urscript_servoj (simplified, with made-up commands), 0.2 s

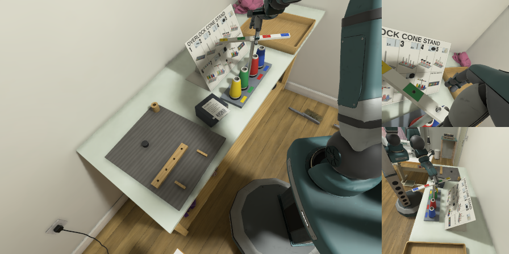R joints 85 31 96 14 10, 131 -630 1090, 11 -3 -99, -6 -100 2, 96, tips 15 -9 124, 21 103 125, 4 103 125. Torso joints 719. Base. Camera 380 178 1636, 7 -55 -83, -99 4 -11
servoj([1.4910, 0.5343, 1.6795, 0.2518, 0.1790])
rq_move(0)
set_thumb([0.015, -0.009, 0.124])
set_index([0.021, 0.103, 0.125])
set_middle([0.004, 0.103, 0.125])
set_torso([0.719])
set_base([0.000, 0.000, 0.0000])

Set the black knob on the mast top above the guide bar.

servoj([1.4927, 0.5043, 1.6657, 0.2902, 0.1720])
rq_move(10)
set_thumb([0.015, -0.005, 0.125])
set_index([0.021, 0.100, 0.126])
set_middle([0.004, 0.102, 0.125])
set_base([0.000, 0.000, 0.0003])
